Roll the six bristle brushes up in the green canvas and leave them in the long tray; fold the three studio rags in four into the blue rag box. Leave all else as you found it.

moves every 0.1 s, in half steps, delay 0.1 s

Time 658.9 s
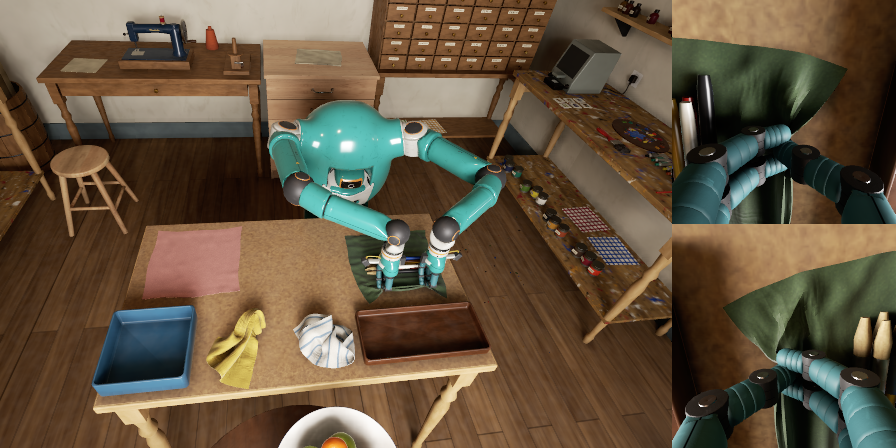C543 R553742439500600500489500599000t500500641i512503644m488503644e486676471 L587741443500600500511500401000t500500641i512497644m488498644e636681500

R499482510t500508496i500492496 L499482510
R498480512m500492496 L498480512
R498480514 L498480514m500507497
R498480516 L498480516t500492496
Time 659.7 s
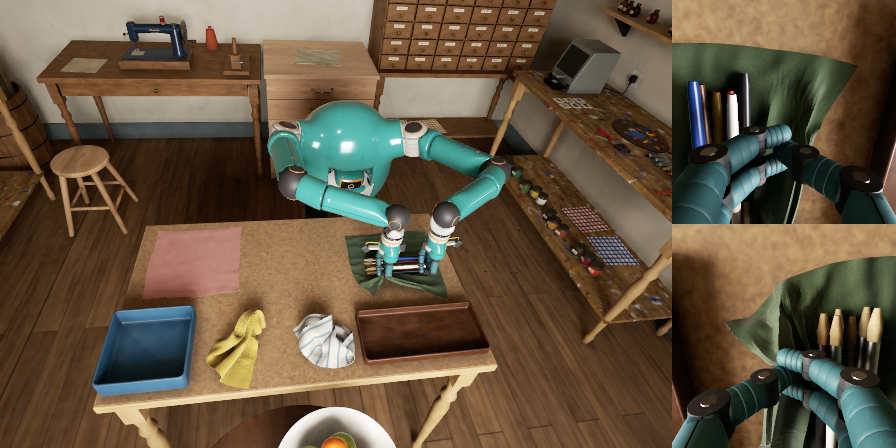C543 R552734445500600500489500599000t500501641i512503644m488503644e482671471 L586733449500600500511500401000t500500641i512497644m488498644e638676503

R498490514 L498492514t500506503i500497502m500496502
L499496506
Lt500504502
hold
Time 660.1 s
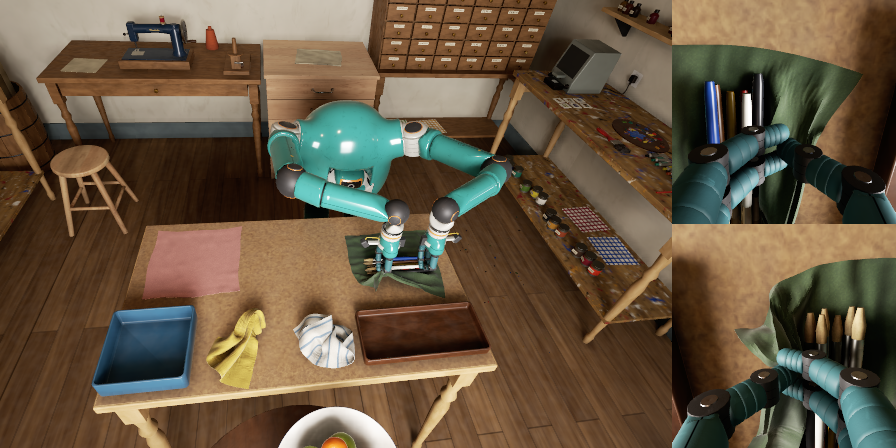C543 R552732447500600500489500599000t500501641i512503644m488503644e481669471 L586732452500600500511500401000t500503643i512496646m488496645e640675504

R500500500 Li500499500
hold
L500502498
L501504492502500500500t500503501i500498500m500497500
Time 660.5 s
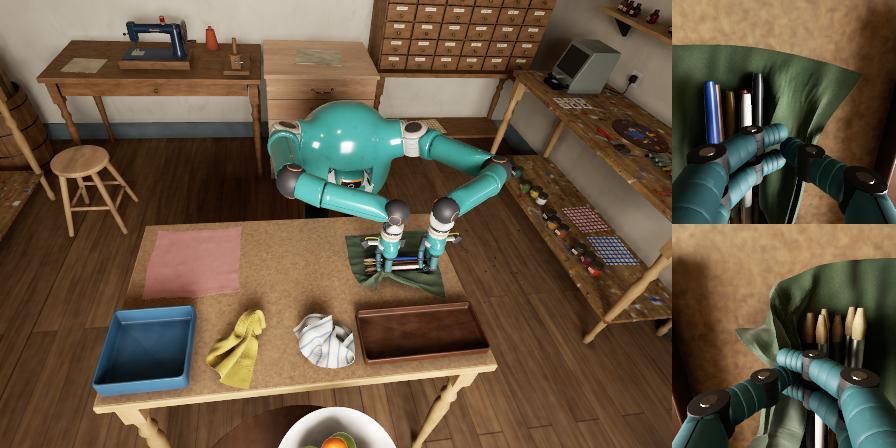C543 R552732447500600500489500599000t500501641i512503644m488503644e481669471 L586732451500600500511500401000t500506644i512494646m488494646e639675504

L502508488t500509502i500492501m500492501
L502508488502500500500t500511502i500490501m500490501
L502508488502500500500t500508501m500493501
L500508488t500508500i500492500m500492500
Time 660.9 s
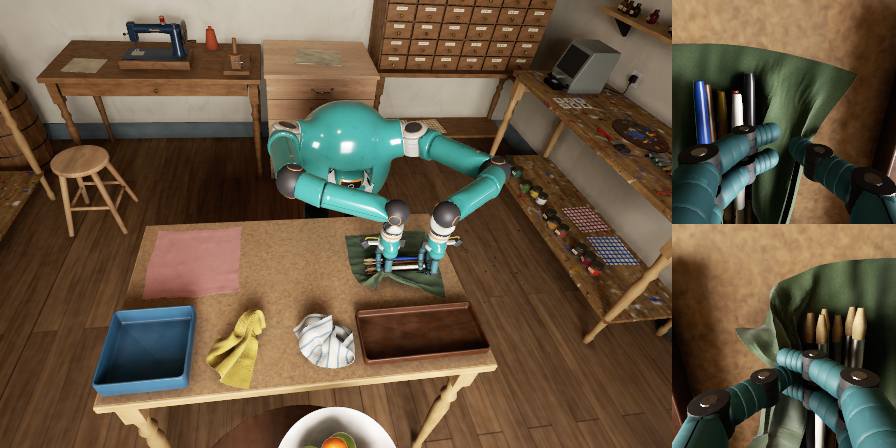C543 R552732447500600500489500599000t500501641i512503644m488503644e481669471 L586733449500600502511502401013t500515646i512486647m488486647e638676503

L500508486502500500500
L502506486502500500500t500507500i500493500m500492500
L502510488502500500500m500495500
L501516490t500506500i500494500m500494500
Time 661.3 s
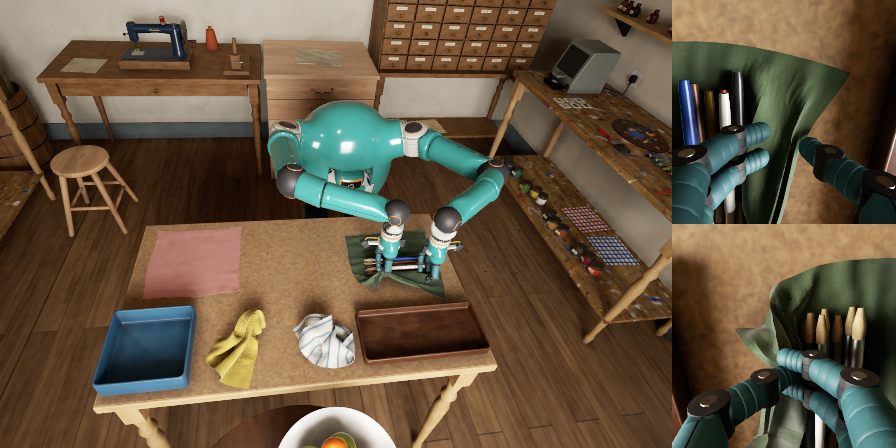C543 R552732447500600500489500599000t500501641i512503644m488503644e481669471 L586735446500600503511503401027t500522646i512479647m488479647e636678501

L500520488t500506500i500494500m500495500
L500520488
L501520490t500505500i500495500m500495500
L501520490t500503500
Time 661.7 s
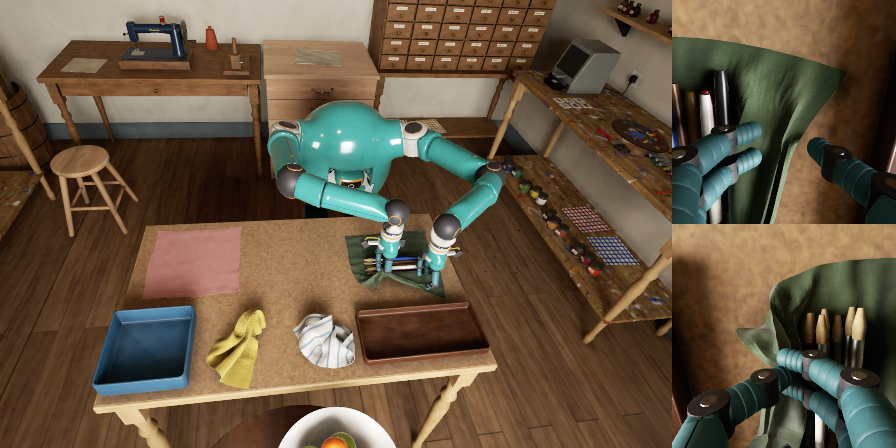C543 R552732447500600500489500599000t500501641i512503644m488503644e481669471 L586739444500600503511503401037t500528646i512474647m488474647e635679500

L501520490
L501516494
L500512500
L500510500
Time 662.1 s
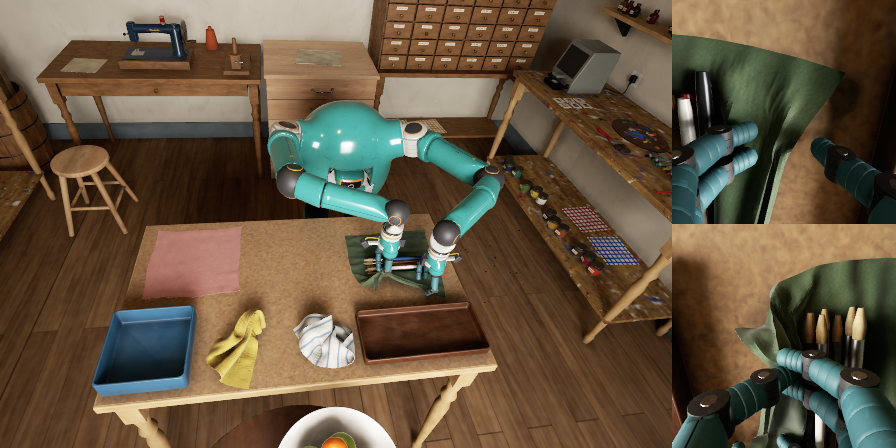C543 R552732447500600500489500599000t500501641i512503644m488503644e481669471 L587743442500600503511503401042t500530646i512471647m488471647e634682499

L500512500
L500512500
L500510502t500497499i500502499m500502499
L500508502502500500500t500494499i500505499m500505499
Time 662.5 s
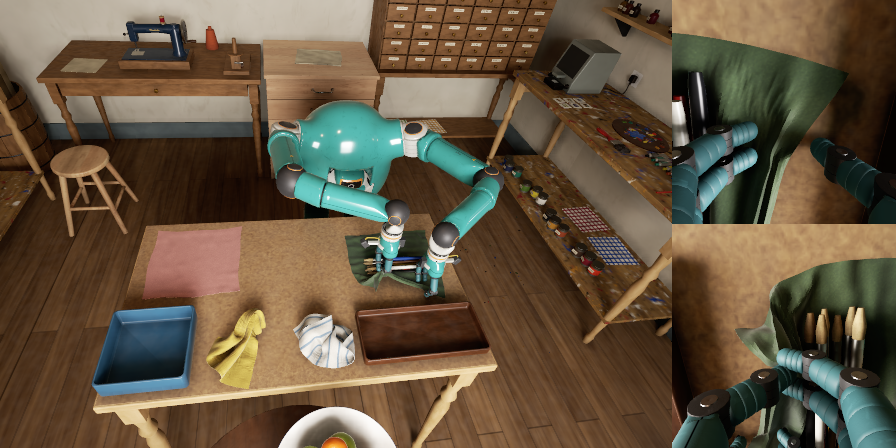C543 R552732447500600500489500599000t500501641i512503644m488503644e481669471 L587745442500600503511503401042t500530645i512471647m488471647e634682499

L500508502504500501500t500490498i500508498m500507498
L499508504t500486497i500510498m500510498
L499506506504500501500i500508498
L499506504504500501500t500489497i500509498m500509498
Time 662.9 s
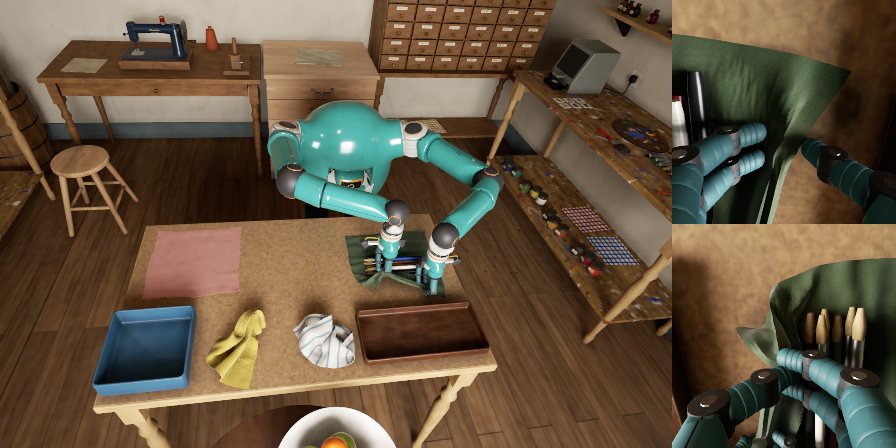C543 R552732447500600500489500599000t500501641i512503644m488503644e481669471 L586745443500600504511504401024t500520643i512480645m488479645e634683499

L500504502504500501500t500491497i500508498m500508498
L499502504t500493499m500507499
L499502504502500500500t500494499i500506499m500506499
L500500502502500500500t500497500i500504500m500504500
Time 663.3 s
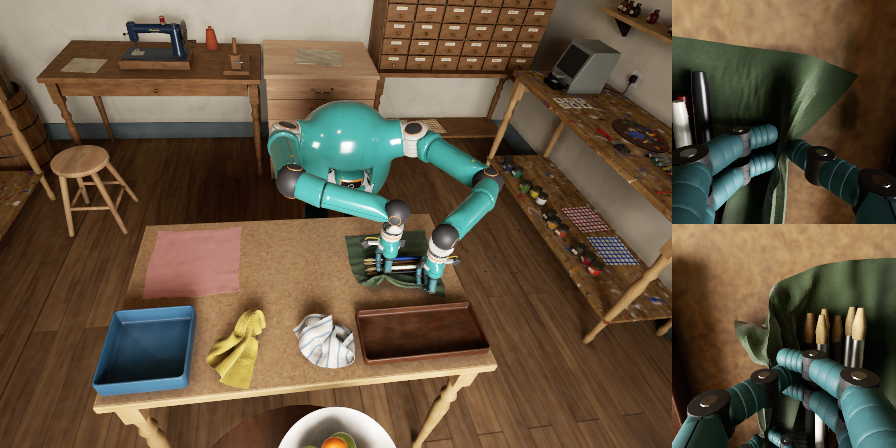C543 R552732447500600500489500599000t500501641i512503644m488503644e481669471 L586746443499600506511506401006t500510641i512488643m488487643e634683498

Lt500497500i500504500m500504500
L500500500502500500500
L500500502t500496500i500504500m500504500
L500500502502500500500t500497500
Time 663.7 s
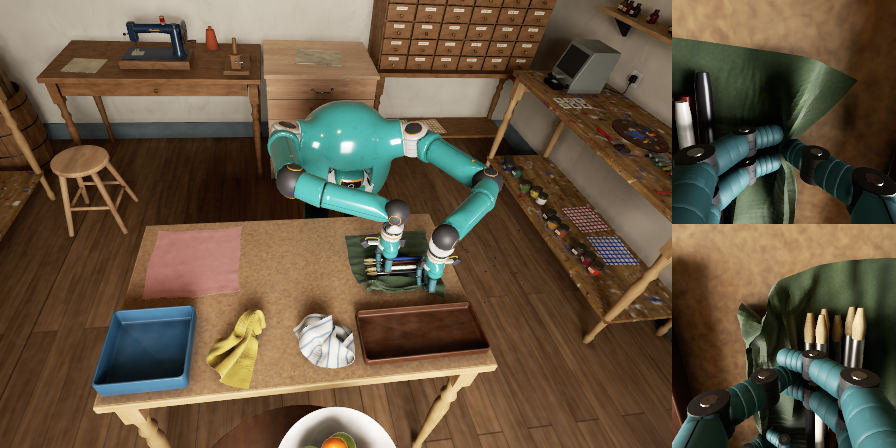C543 R552732447500600500489500599000t500501641i512503644m488503644e481669471 L586746444499600507511508401000t500507641i512491643m488491643e633683498

Lt500496499i500505499m500504499
Rt500503499i500495499m500495499 L500502502502500500500t500496499i500505499m500504499
Rt500496502i500501501m500501501 Lt500495498i500506499m500505499
Rt500494502i500503501m500503501 L500502502502500500500t500494498m500505499
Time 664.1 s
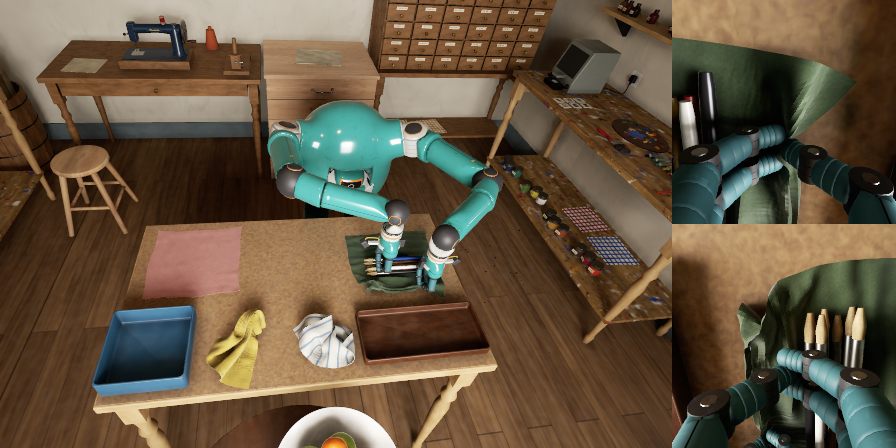C543 R552732447500600500489500599000t500500642i512503645m488503645e481669471 L586745444499600509511509401000t500506642i512493644m488493644e633683498

Ri500502501m500502501 Li500506498m500506498
L500504502502500500500t500493497
Li500506498m500506498
L499504504502500500500
hold
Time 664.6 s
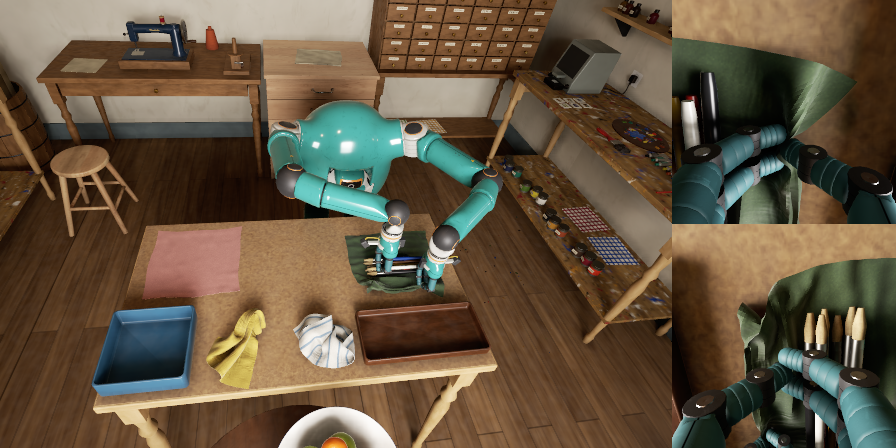C543 R552732447500600500489500599000t500497642i512504646m488504645e481669471 L586745445499600510511510401000t500506642i512494644m488494644e633683498

Ri500502500 Lt500492497
Li500506498
hold
Rm500502501 Li500507498m500507498
Li500507497
Lt500492496m500507497
R500502498t500496502m500503501 Lt500491496i500508497
R503504492t500493502i500504501m500505501
R504504488502500500500t500488502i500509501m500510501
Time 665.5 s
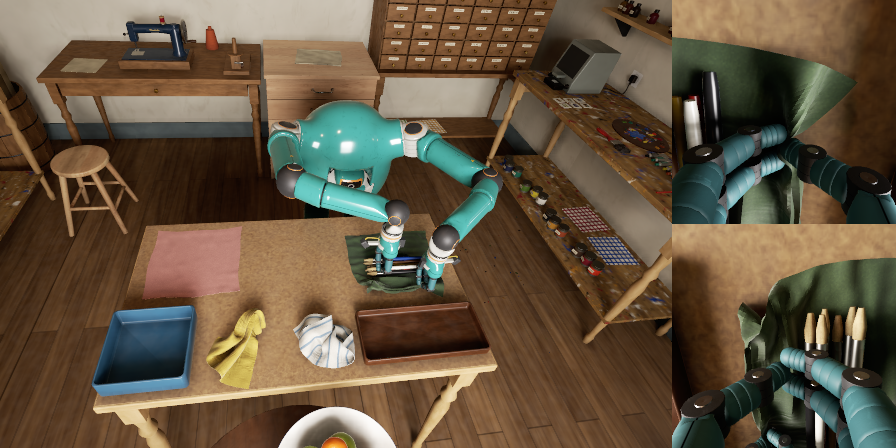C543 R552733447500600500489500599000t500495643i512506646m488506646e481669471 L586745445499600510511510401000t500506643i512494645m488494645e633683498

R506504487t500488501i500511501m500511500
R506504487502500500500t500491501 Lm500507497
R504506486502500500500t500492500i500508500m500508500
R504506486504500501500t500493500i500507500m500507500
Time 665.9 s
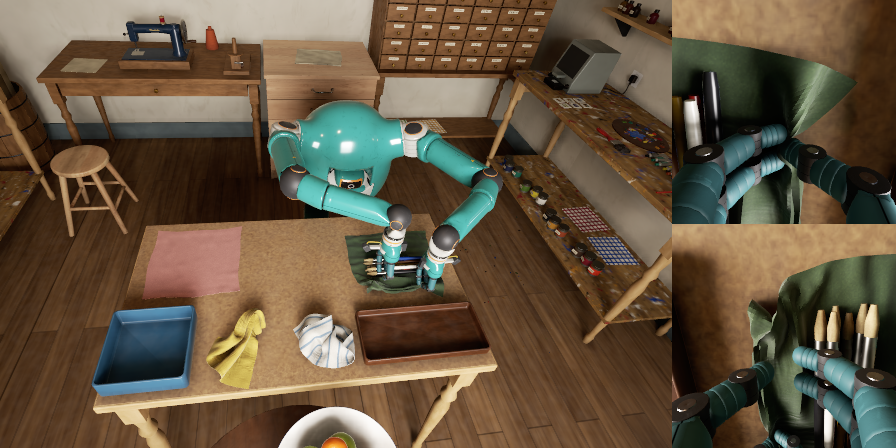C543 R553734444500600502489498599016t500483645i512516647m488516647e484671471 L586745445499600510511510401000t500506643i512494645m488494645e633683498

R506504489t500493500i500507500m500507500
R506508489t500494501i500507500m500506500
R506514489i500504500
R506520489t500496501i500504500m500504500
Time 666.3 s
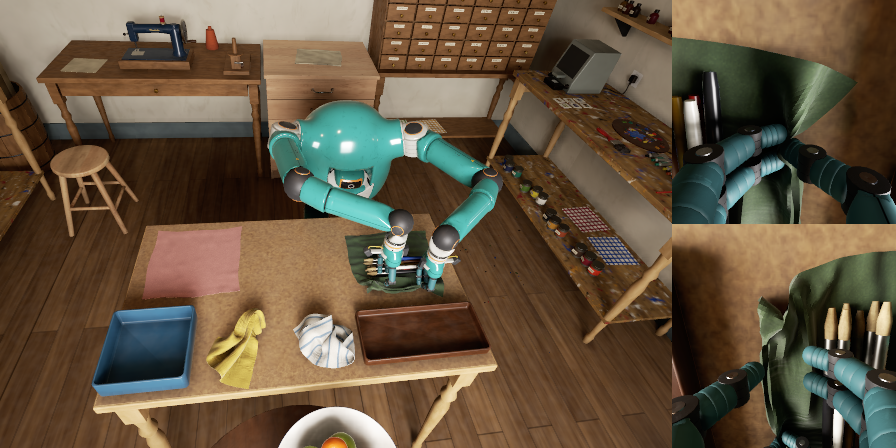C543 R554735441499600503489497599032t500475645i512524647m488524647e486672472 L586745445499600510511510401000t500506643i512494645m488494645e633683498

R506522489t500497500
R506522489t500496500i500504500m500504500
R505522491
R505520493
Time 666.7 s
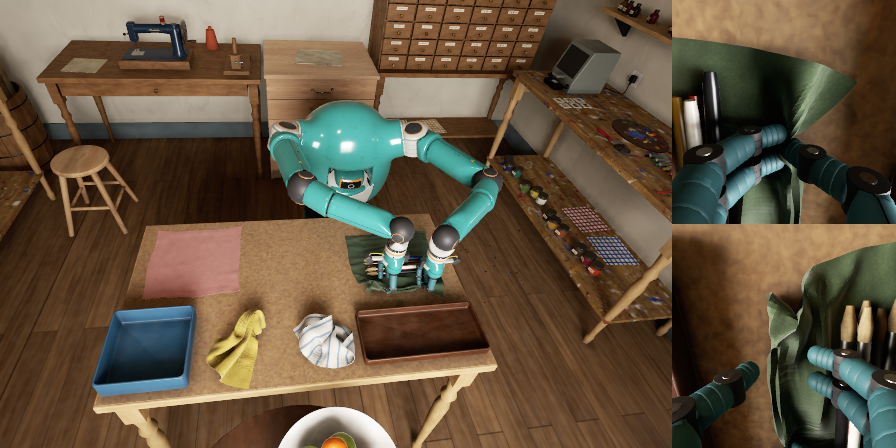C543 R555740439499600503489497599040t500471646i512528647m488528647e489676472 L586745445499600510511510401000t500506643i512494645m488494645e633683498

R503518494
R500516498
R500514500
R500514500
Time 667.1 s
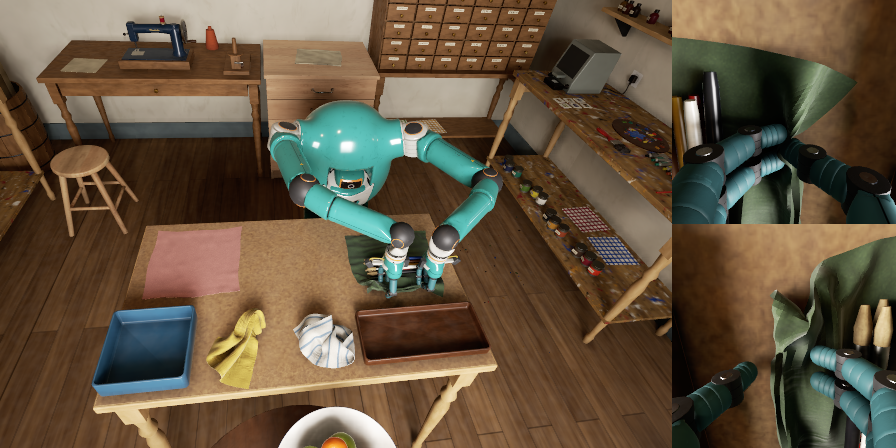C543 R555744438499600503489497599042t500470646i512529647m488529647e490678472 L586745445499600510511510401000t500506643i512494645m488494645e633683498

R500514500
R500512500t500502500i500498500m500498500
R500510502502500500500t500506499i500495499m500495499
R500508502504500501500t500509498i500493498m500493498
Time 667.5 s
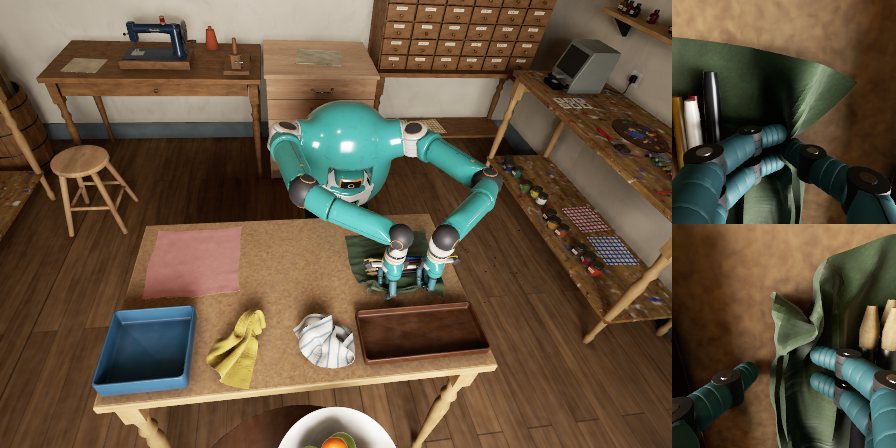C543 R555745438500600502489498599040t500471645i512528647m488528647e490678472 L586745445499600510511510401000t500506643i512494645m488494645e633683498

R499508504t500515496i500489497m500489497
R499508506504500501500t500512497i500492498m500492498
R499506504504500501500t500511497i500491498m500492498
R500504502504500501500t500508498i500492499m500493499
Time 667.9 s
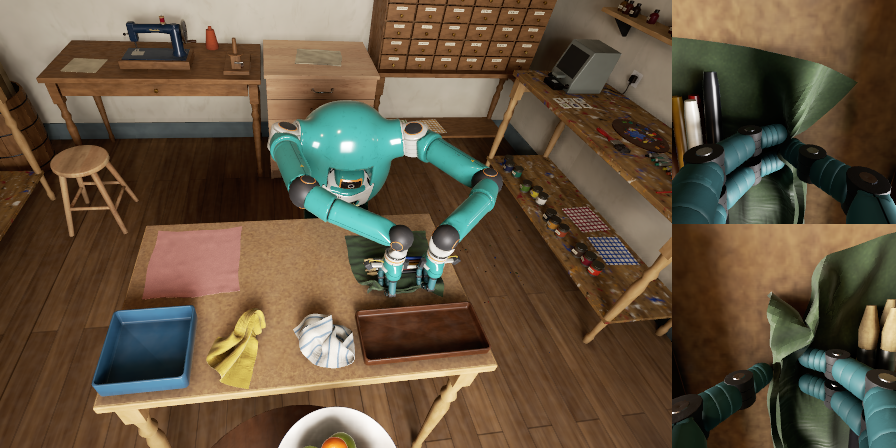C543 R555746439500600504489496599018t500484642i512518644m488518644e490679472 L586745445499600510511510401000t500506643i512494645m488494645e633683498

R500502502504500501500m500494499
R500502502t500505499i500494499m500494499
R500502500502500500500t500503500i500496500m500496500
R500500500502500500500t500504500i500495500m500496500
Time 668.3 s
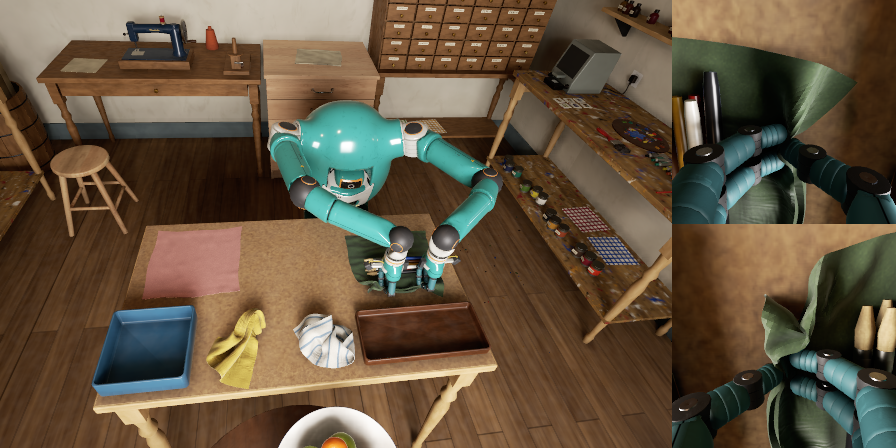C543 R555746439499600506489494599004t500491640i512512643m488511643e490680472 L586745445499600510511510401000t500506643i512494645m488494645e633683498

R500500500502500500500m500497500
R500502502502500500500t500504499i500495499m500495499
Rt500503500i500496499
R500502502502500500500t500504499i500495499m500495499
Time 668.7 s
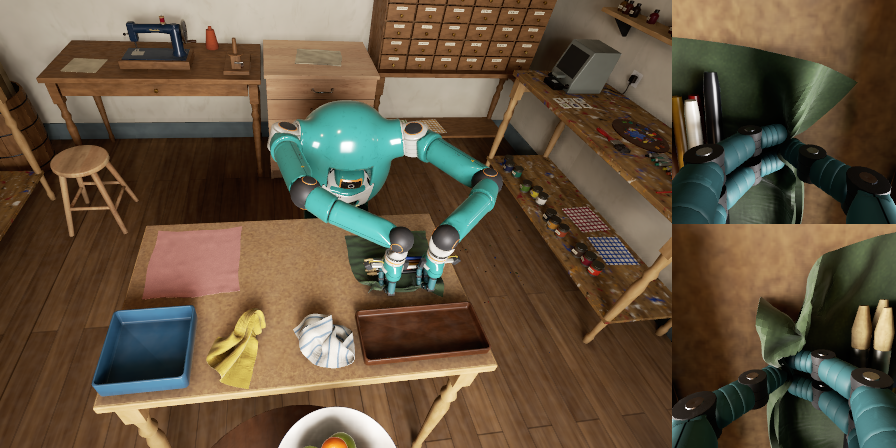C543 R555746440499600508489492599000t500494640i512508644m488509643e491680472 L586745445499600510511510401000t500506643i512494645m488494645e633683498

Rt500504499i500495499m500496499
R500502500502500500500t500505499i500495499m500495499
R500502500502500500500
R500502502502500500500i500494498
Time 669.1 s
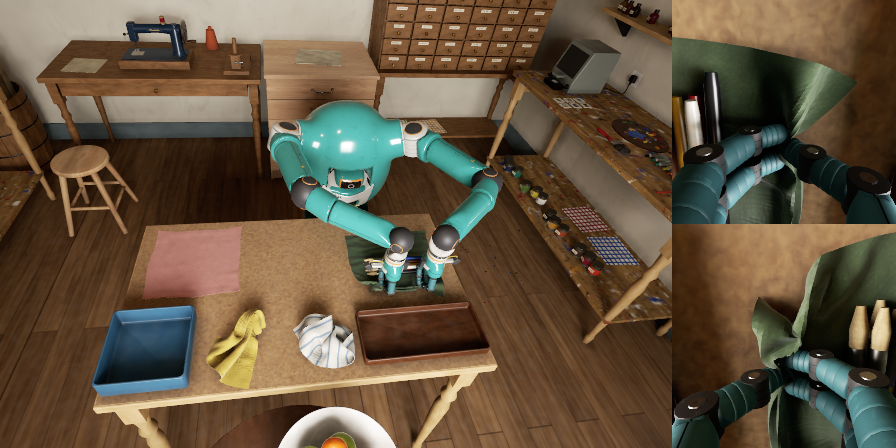C543 R555746440499600509489491599000t500495641i512507644m488507644e491680472 L586745445499600510511510401000t500506643i512494645m488494645e633683498

R500504502502500500500t500506498m500494498
hold
Ri500493498
R500504502t500507497m500493498
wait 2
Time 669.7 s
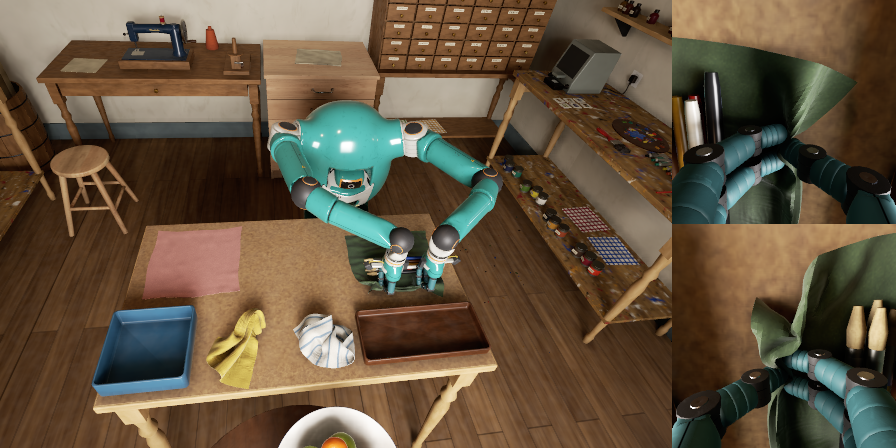C543 R555746440499599510489490599000t500494642i512507645m488507645e491680472 L586745445499600510511510401000t500506643i512494645m488494645e633683498

Rt500508497
Ri500493497
hold
Rm500493497
R500502500i500492497 L500504502
R500498502 L500500502
R499494504 L499494504
R499488504t500509496m500492497 L501488504
R499484504498500500500 L499484504498500500500
R499484504 L499484504
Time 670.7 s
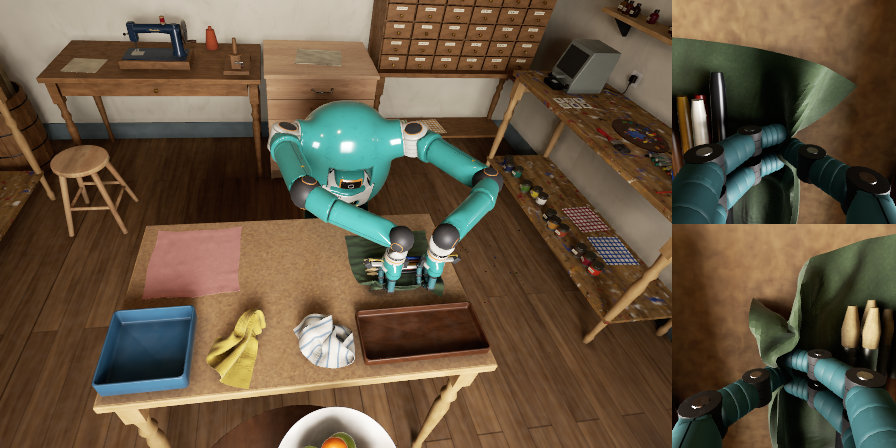C543 R555745441499599510489490599000t500495643i512507645m488507645e491679472 L586744445499599510511510401000t500506643i512494645m488494645e633682498

R499484506498500500500 L499484506498500500500
R499484508498500500500 L499482508496500499500
R499482510496500499500 L499482510
R498482514 L498482512498500500500
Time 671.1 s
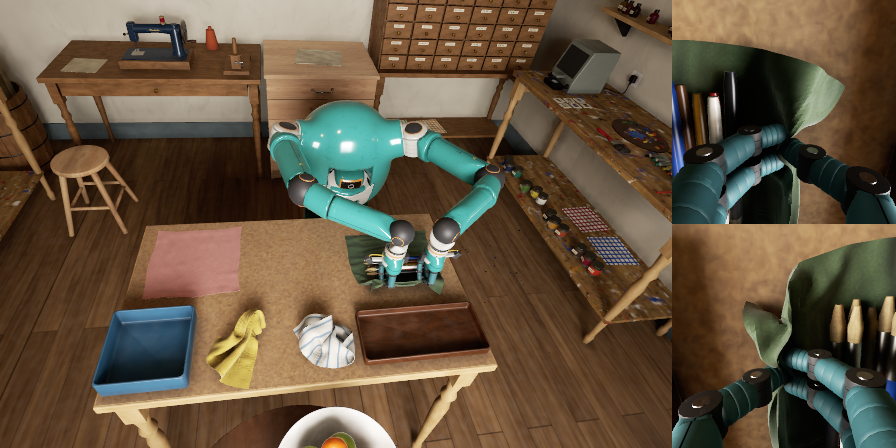C543 R555741442499600508489492599000t500495643i512507645m488507645e489677472 L586740447499600508511508401000t500506643i512494645m488494645e635681499

R498482516498500500500 L498482516498500500500
R498486516498500500500 L498484516496500499500
R498488516496500499500 L498488516
R498490516496500499500 L498490516498500500500
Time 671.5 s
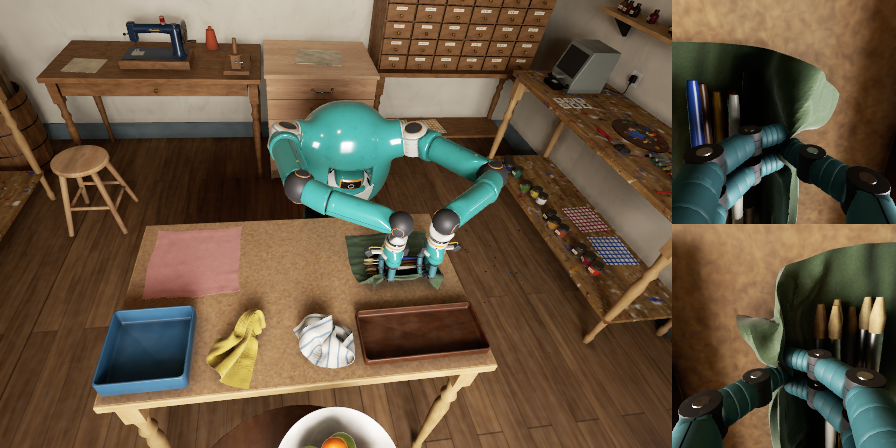C543 R555737445499600506489494599000t500495643i512507645m488507645e486674471 L586737450500600506511506401000t500506643i512494645m488494645e637678501

R498492516496500499500 L498492516496500499500
R496494516496500499500 L498492516496500499500
R498494516 L498494516496500499500
R498496516498500500500 L498494516496500499500
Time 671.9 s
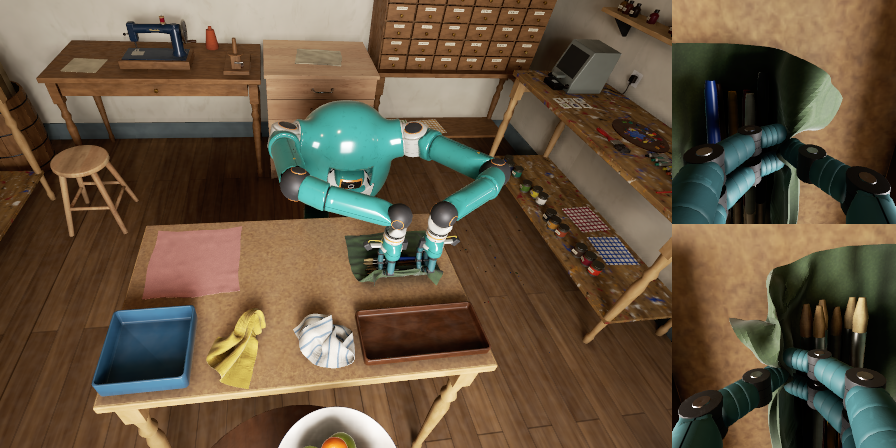C543 R554735449500600502489498599000t500495643i512507645m488507645e483671471 L585734453500600503511503401000t500506643i512494645m488494645e640677504

R498496516496500499500 L498496516
R496498516 L498498516498500500500
R498498518 L498500516
R497500520 L497500520
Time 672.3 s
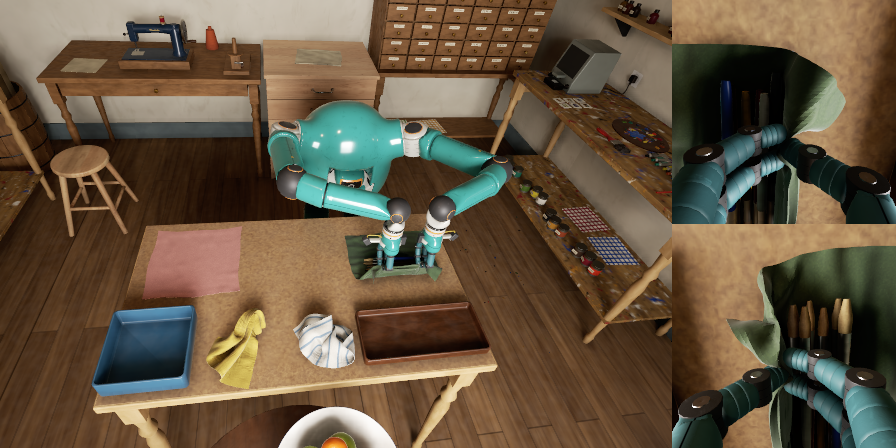C543 R554734452500600500489500599000t500495643i512507645m488507645e481670471 L585734457500600500511500401000t500506643i512494645m488494645e642676506

R497500520 L497502522
R497502520 L497502522
R497502520 L498502518e507490509
R498502516 L500502516e507490509
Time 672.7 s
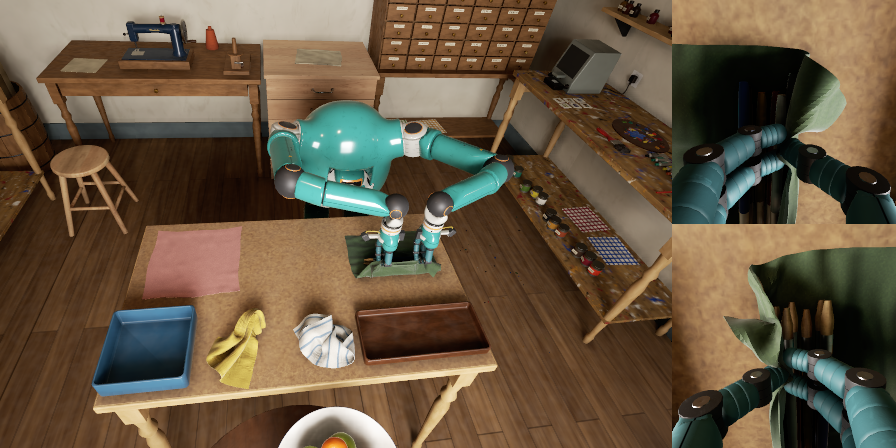C543 R553734456500600500489500599000t500495643i512507645m488507645e480669471 L584734461500600500511500401000t500506643i512494645m488494645e643676507

R498502512 L498502512e507500507
Le504504503
L500498500
hold
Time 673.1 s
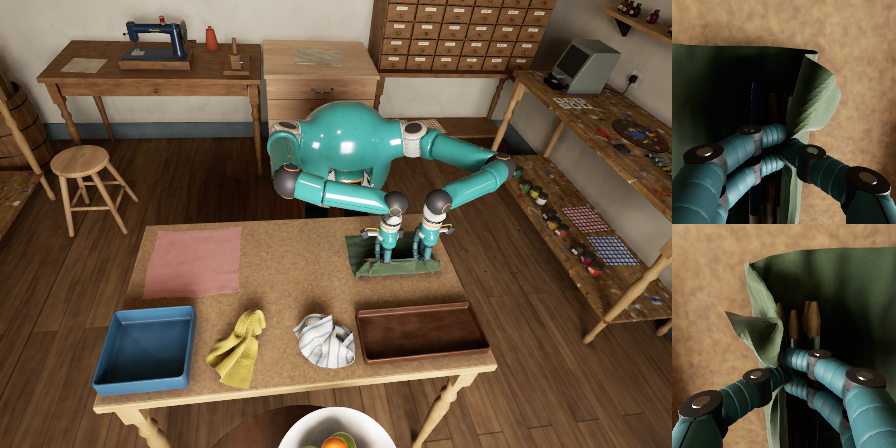C543 R553735459500600500489500599000t500495643i512507645m488507645e479669471 L584734463500600500511500401000t500506643i512494645m488494645e644675509

hold
hold
hold
hold
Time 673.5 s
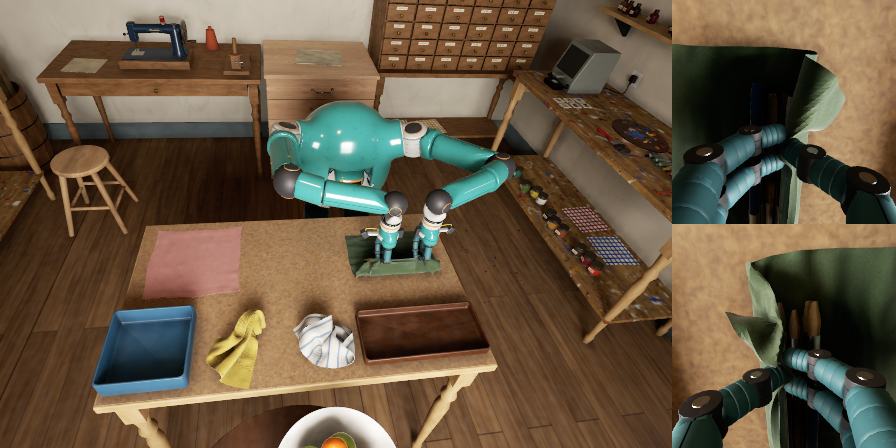C543 R553735459500600501489500599000t500495643i512507645m488507645e479669471 L584734463500600500511500401000t500506643i512494645m488494645e644675509

R499502506496500499500 L499502506496500499500
R498504512492500499500 L498502512492500499500
R496504518490500499500 L498502518490500499500
R496504518490500499500 L497504520490500499500
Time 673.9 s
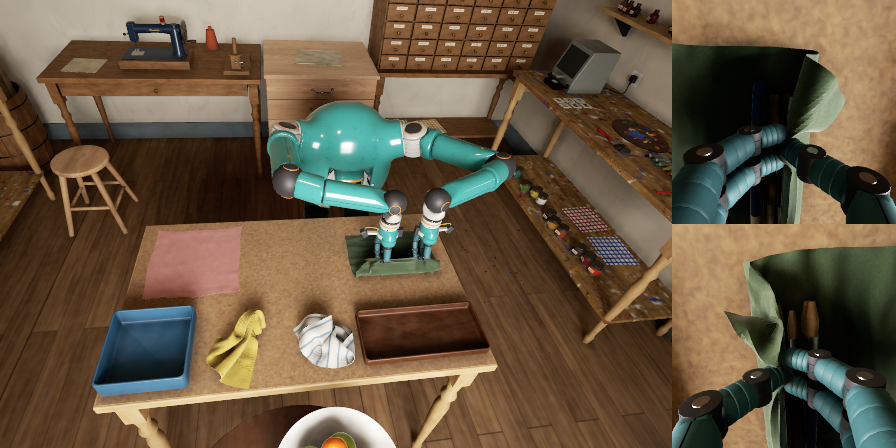C543 R553735460501600498489502599000t500495643i512507645m488507645e479669471 L584734464501600497511497401000t500506643i512494645m488494645e645675510

R498504518490500499500 L498506518492500499500
R498504518492500499500 L498504516492500499500
R498504518492500501500 L498504516492500499500
R498504516492500501500 L498504516492500499500
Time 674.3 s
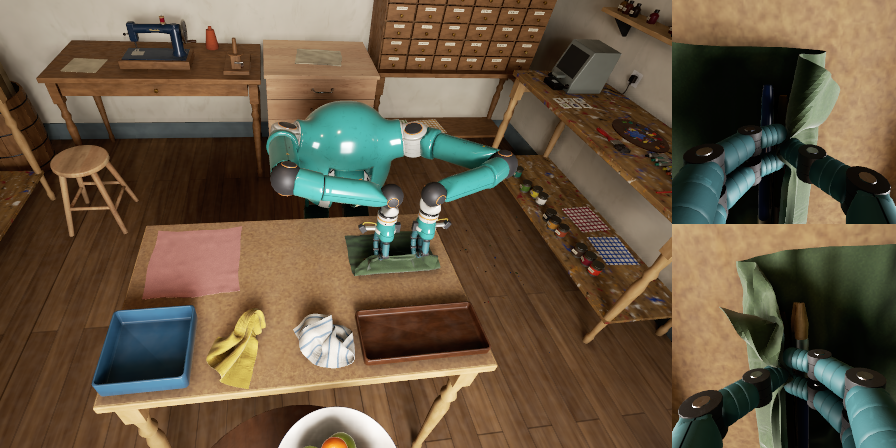C543 R553736464502600491489510599000t500495643i512507645m488507645e477667471 L584735468501600491511491401000t500506643i512494645m488494645e647675512

R498504514492500499500e497484504 L498504516492500499500
R496504512492500499500e497484504 L498504514492500499500
R498504512492500499500e502492502 L498506512492500499500
R498504512492500499500 L499504510492500499500
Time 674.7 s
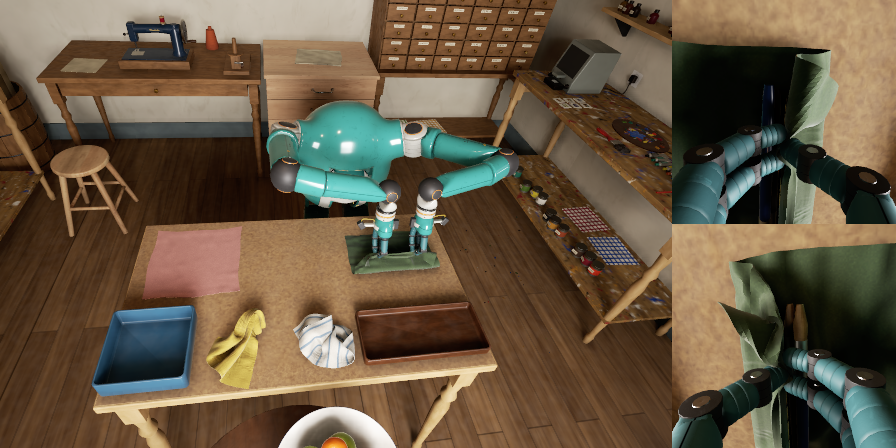C543 R552737467502599484489516598000t500495643i512507645m488507645e477664472 L583736471502599484511484402000t500506643i512494645m488494645e649675515

R499504510494500499500 L499502510494500499500
R499504506 L499502508496500499500
R499502504498500500500
R500500502
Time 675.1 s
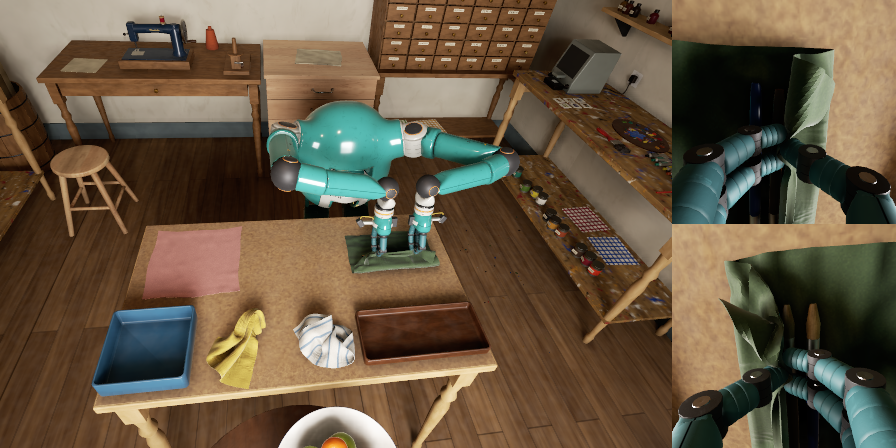C543 R552737468502598480489520597000t500495643i512507645m488507645e478664472 L583737473502598480511479403000t500506643i512494645m488494645e650675516

hold
hold
R500502502 L499502504
R499504506 L499504506
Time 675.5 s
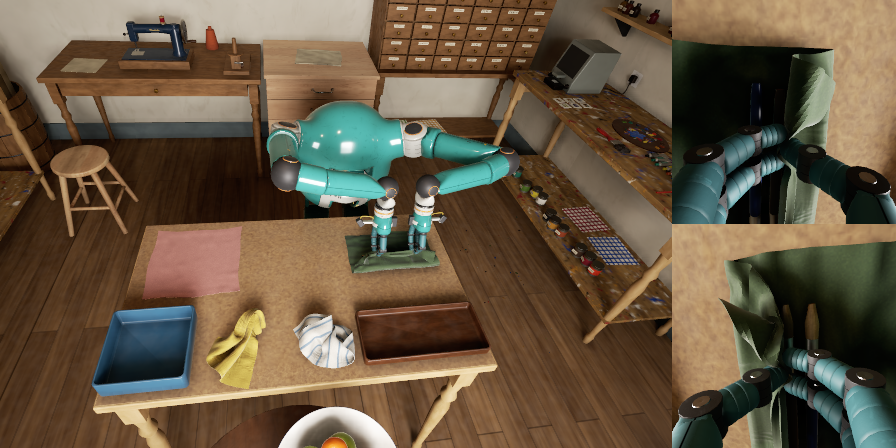C543 R552737469502598479489521597000t500495643i512507645m488507645e478664472 L583737473502598480511479403000t500506643i512494645m488494645e650675516

R499504508 L499504508
R499502508 L499504508
R499502508t500505498i500494498m500495498 L499502508t500494498i500505498m500505498
R499500508t500496501i500502500m500502500 L499500508t500503501i500497500m500497500
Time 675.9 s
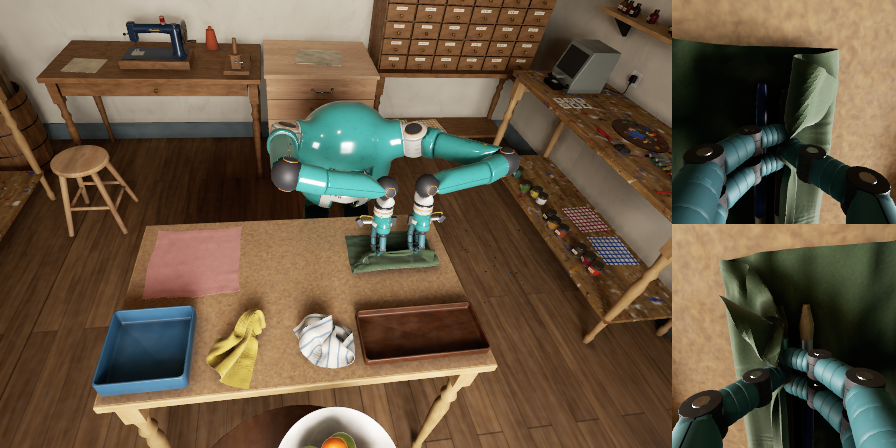C543 R552738470502598479489521597000t500495643i512507645m488507645e478664472 L583738475502598479511479403000t500506643i512494645m488494645e650675516

R499500508t500491502i500506501m500507501 L499500508t500509502i500493501m500493501
R499500506t500490503i500507501m500508501 L501500506t500510503i500492502m500492502
R499500504t500489502i500509501m500509501 L501500504t500511502i500491502m500491502
R499500504t500494501i500505501m500505501 L499500504t500506501i500494501
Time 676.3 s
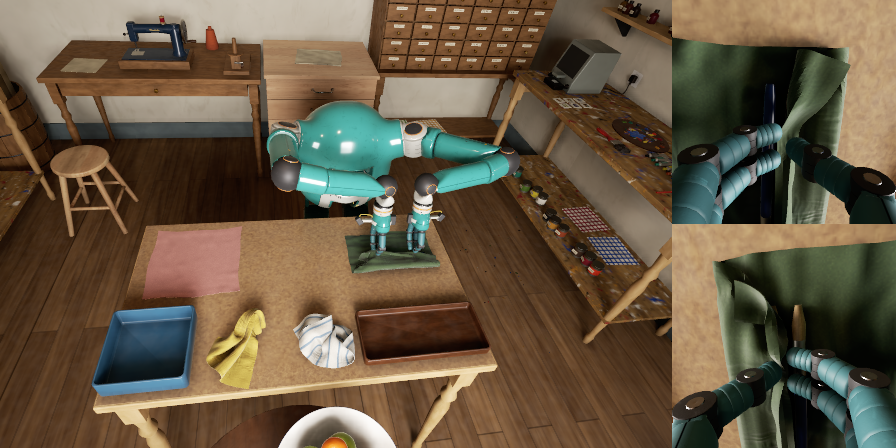C543 R552738472503598479489521597006t500488644i512511646m488511646e478664472 L583738476502598479511479403006t500512645i512489646m488489646e651675517

R499496504502500500500t500494500i500507500m500506500 L499498504t500506500i500494500m500493500
R500494502504500501500i500504500m500504500 L500494502502500500500t500503500i500497500m500497500
R500490500506500501500t500494500i500506500m500506500 L500488500506500501500t500506500i500494500m500494500
R500486500506500501500t500496500 L498484500508500501500t500503500i500496500m500497500
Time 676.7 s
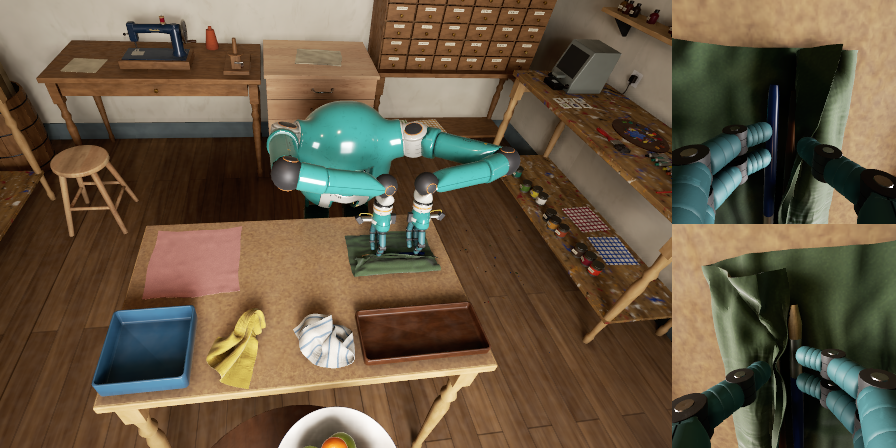C543 R552737472502598481489519598022t500480645i512519647m488519646e478663472 L583737477502598481511481403022t500520646i512482647m488481647e651674517

R500484500506500501500t500494500i500506500m500507500 L498484500508500501500t500507500i500493500m500493500
R500486500508500501500t500496500i500504500m500504500 L500486500508500501500t500503500i500497500m500497500
R500488498508500501500t500494500i500506500m500506500 L500488498506500501500t500507500i500493500m500493500
R501490496508502501500t500496500i500504500 L501490496506500501500t500503500i500497500m500497500
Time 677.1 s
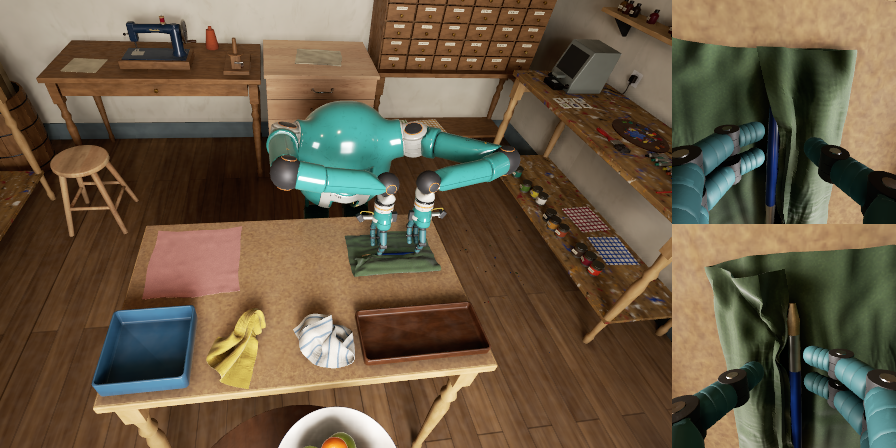C543 R552734473502599486489515598033t500475645i512524647m488524646e477663472 L583734477502599486511486402033t500525646i512476647m488476647e650673516

R501490494506500501500t500494500i500506500m500506500 L501492494506500501500t500506500i500493500m500493500
R501490492506500501500t500497500i500504500m500504500 L501492492506500501500t500503500i500497500m500497500
R501492490506500501500t500494500i500506500m500506500 L501492490508500501500t500506500i500493500m500493500
R501492490506500501500t500497500i500504500m500504500 L502490488508500501500t500503500i500497500m500497500
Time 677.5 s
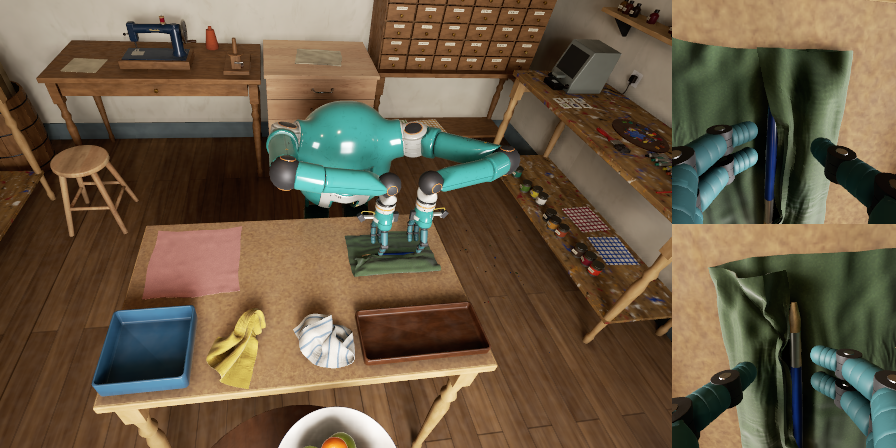C543 R552732471501600491489509599044t500469645i512530647m488530647e477663472 L583732476501600490511490401043t500531646i512470647m488471647e649673515

R501492490506500501500t500494500i500506500m500506500 L501492490506500501500t500507500i500493500m500493500
R501494490506500501500t500496500i500504500m500504500 L501494492504500501500t500503500i500497500m500497500
R501496492504500501500t500493500i500507500m500506500 L501496492504500501500t500507500i500493500m500493500e496490497
R501496494502500500500t500495500i500505500 L501496494e496492497
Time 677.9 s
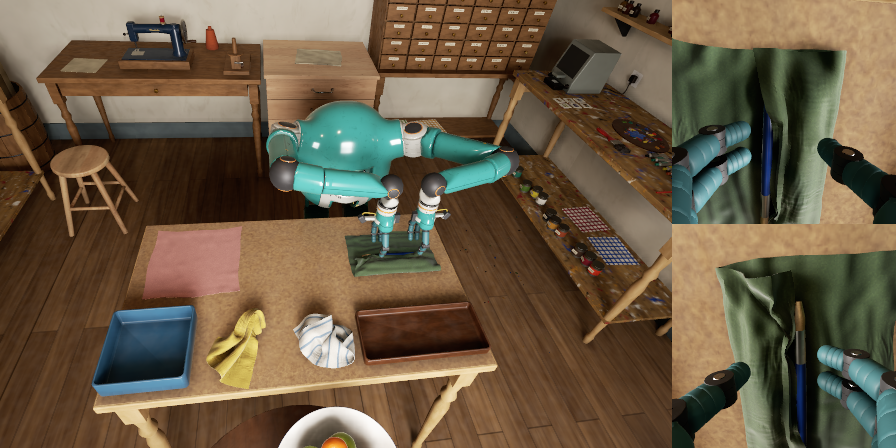C543 R552731469501600495489505599055t500464645i512535647m488535647e477664472 L583730474501600495511495401054t500536646i512465647m488465647e648673514

R501498496502500500500 L501498496
Rm500502500
hold
hold
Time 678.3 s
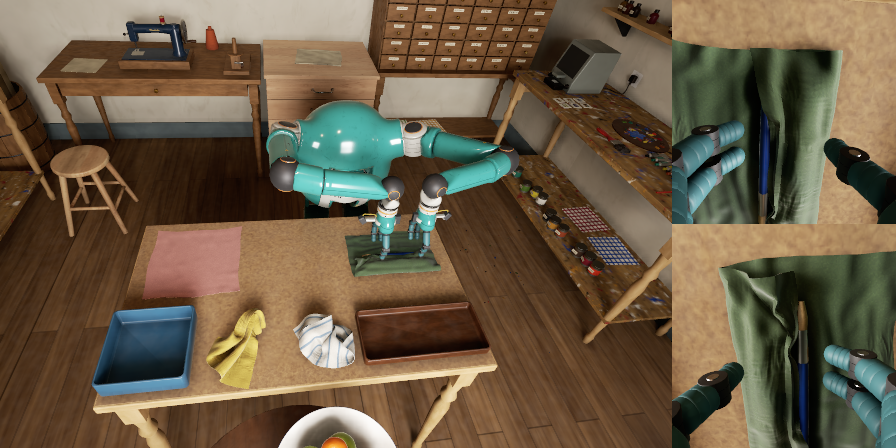C543 R552730468500600497489503599064t500459645i512540647m488539647e477664472 L583730473501600496511496401064t500541646i512460647m488460647e647672513

R502504498t500497500i500503500m500503500 L500504498502500500500t500503500i500497500m500497500
R503508494502500500500t500496500i500504500m500504500 L501510494t500504500i500496500m500496500
R503512492t500495500i500506500m500506500 L501512492502500500500t500506500i500494500m500494500
R503512492502500500500i500504500m500504500 L501512490502500500500t500504500i500496500m500496500
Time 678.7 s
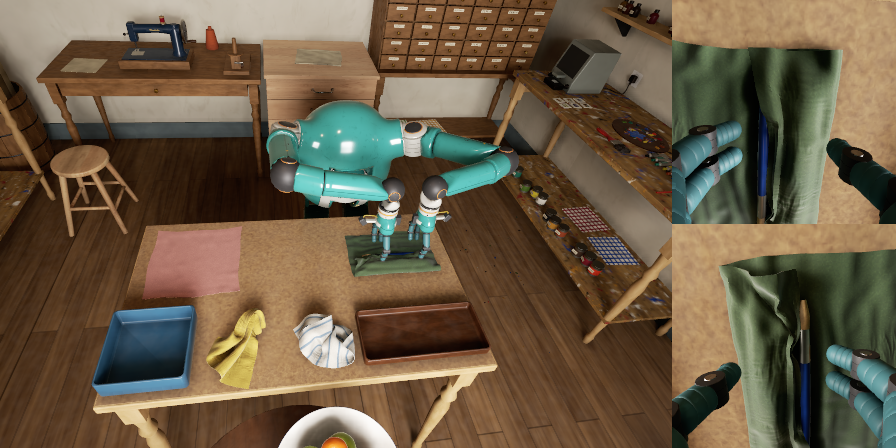C543 R552732468500600498489502599070t500456645i512543647m488543647e477665472 L583731472500600498511497401070t500544646i512457647m488457647e647673513

R503512492502500500500t500495500i500506500m500506500 L501512492502500500500t500505500i500494500m500494500
R503512492502500500500i500504500m500504500 L501512492502500500500t500504500
R505512493502500500500t500494500i500506500m500506500 L501512492502500500500t500506500i500494500m500494500
R505512493502500500500t500496500i500503500m500503500 L501512492502500500500t500504500
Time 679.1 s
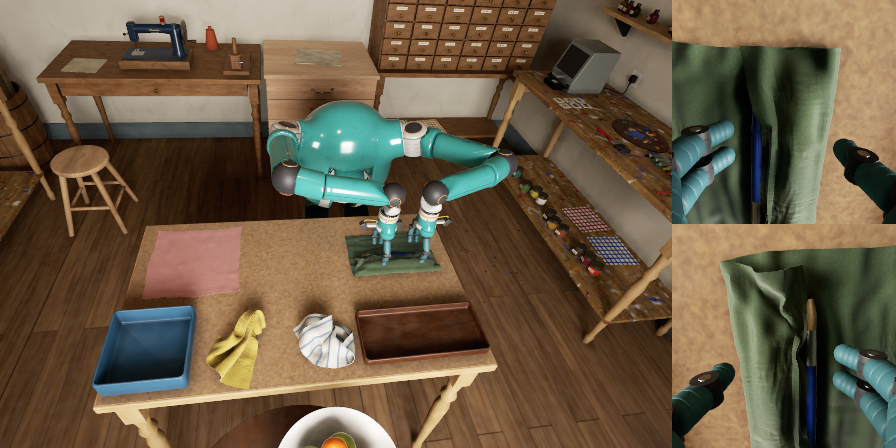C543 R553734466500600499489501599081t500451646i512548647m488548647e479667471 L583734470500600499511499401081t500550646i512451647m488451647e646674512

R503518494502500500500t500495500i500504500m500504500 L501518494502500500500t500504500i500496500m500496500
R503522496i500503500m500503500 L501522496t500503500i500497500m500497500
R503526496t500497500i500504500m500504500 L501526496502500500500t500503500i500497500m500497500
R503524496502500500500i500502500m500502500 L501524496
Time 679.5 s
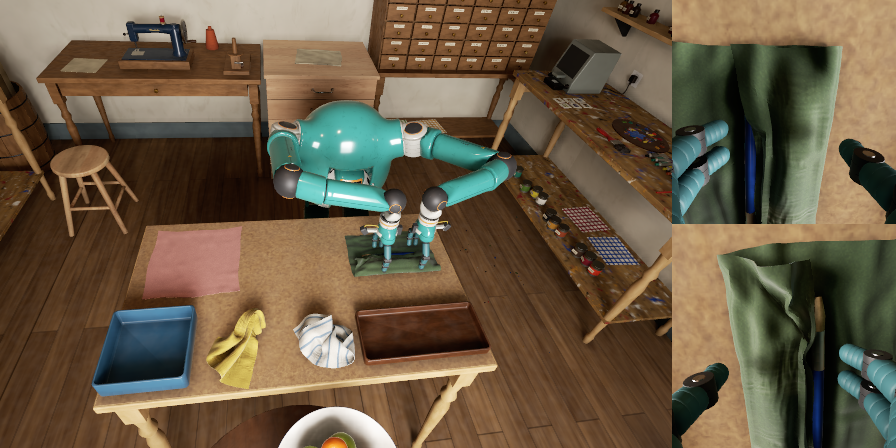C543 R554738465500600500489500599089t500446646i512552647m488552647e479669471 L583738470500600500511500401089t500553646i512448647m488448647e646676511

R502522498 L500522498t500501500
R502518500t500501500 L500520500i500500499m500500499
R500518500t500501500 L500518500t500499500
R498516500t500503500i500497500m500498500 L500514500t500497500i500502500m500503500
